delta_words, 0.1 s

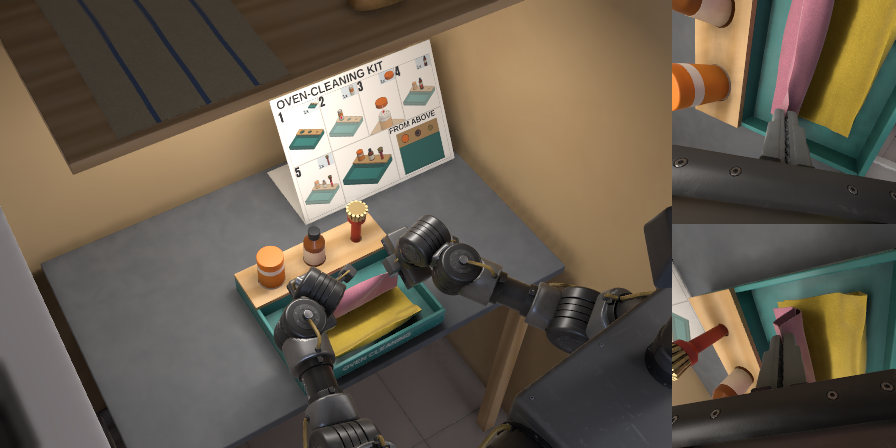R 129 1384 1028, -20 91 36, 47 41 -78, 2. L -48 1383 919, -14 91 40, 47 42 -78, 2. Base. Camera 2306, 1 77 64, 100 -1 0

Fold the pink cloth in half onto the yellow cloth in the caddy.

R right 12 down 17 near 18 tipaway 0 close 2 L right 12 down 17 near 18 tipaway 0 close 2 B500500500
